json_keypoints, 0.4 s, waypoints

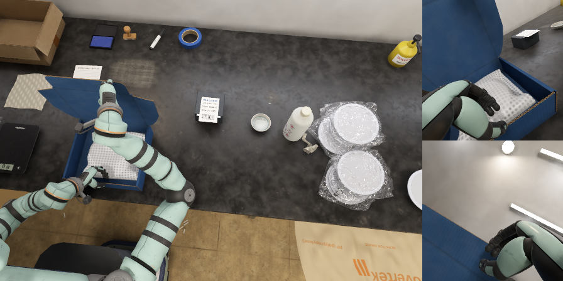R 619 -85 404, 43 39 -82, 88 0 47, 14, tips 13 27 103, 17 52 105, 3 55 105. L 416 -28 114, 0 -34 -94, -100 1 0, 18, tips 13 -24 104, 18 -54 105, 3 -55 105. Base. Camera 193 -451 1185, 36 4 -93, 10 -100 0
{"right": {"points": [567.1, -131.8, 501.5, 603.5, -85.4, 395.6, 633.6, -85.3, 411.5], "thumb": [13.4, 26.9, 103.4], "index": [17.5, 52.5, 104.5], "middle": [3.1, 54.5, 104.7]}, "left": {"points": [416.5, 12.8, 227.0, 397.0, -28.1, 114.2, 435.3, -28.4, 114.2], "thumb": [12.8, -23.6, 103.6], "index": [17.8, -53.6, 104.6], "middle": [3.2, -55.3, 104.6]}, "base": [0.0, 0.0, 0.000]}

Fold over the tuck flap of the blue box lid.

{"right": {"points": [596.1, -114.2, 509.6, 639.1, -69.8, 404.6, 674.4, -69.8, 427.4], "thumb": [13.2, 22.1, 104.5], "index": [17.5, 56.7, 105.4], "middle": [3.1, 56.9, 104.9]}, "left": {"points": [414.6, 2.0, 196.8, 393.2, -39.1, 84.2, 435.0, -39.5, 84.2], "thumb": [12.9, -22.4, 104.0], "index": [17.6, -56.5, 104.9], "middle": [3.7, -56.1, 105.1]}, "base": [0.0, 0.2, 0.000]}
